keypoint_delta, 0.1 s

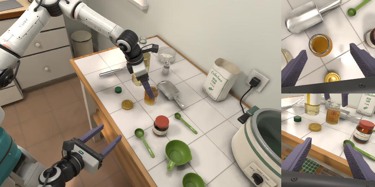R -73 645 393, 51 30 81, 85 -1 -53, 77. L 81 597 613, 39 92 6, 19 -1 -98, 100. Camera 721, 5 72 69, 100 -7 0

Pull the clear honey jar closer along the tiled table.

R500500500500500500500500500 L496498509510502517482499510
